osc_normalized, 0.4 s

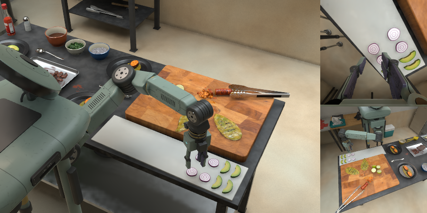R 432 -455 88, 0 0 -100, 79 -62 0, 42. Base. Camera -512 -810 1228, 67 36 -66, 48 -88 1

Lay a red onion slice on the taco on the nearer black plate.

[0.021, 0.020, -0.060, 0.005, -0.001, 0.002, 0.17, 0.000, 0.000, 0.000]
